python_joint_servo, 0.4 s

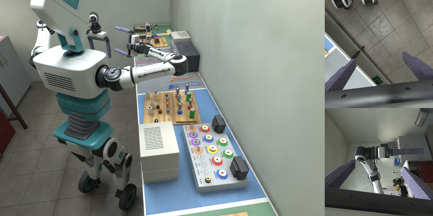R joints 108 62 -109 122 35 22 -19, 434 -10 437, 21 97 7, -18 11 -98, 128. L joints 113 36 -99 92 -71 95 -125, 479 177 283, 0 0 -100, 0 100 0, 128. Torso joints 366. Base. Camera -626 -763 916, 71 29 -64, 38 -93 -1
right.servo_j([1.882, 1.078, -1.900, 2.133, 0.612, 0.381, -0.329])
right.gripper.move(0.128)
left.servo_j([1.973, 0.637, -1.720, 1.603, -1.247, 1.653, -2.185])
left.gripper.move(0.128)
torso.move(0.366)
base.move(0.000, 0.000, 0.000)

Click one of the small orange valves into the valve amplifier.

right.servo_j([1.773, 1.194, -1.722, 2.149, 1.055, -0.164, 0.182])
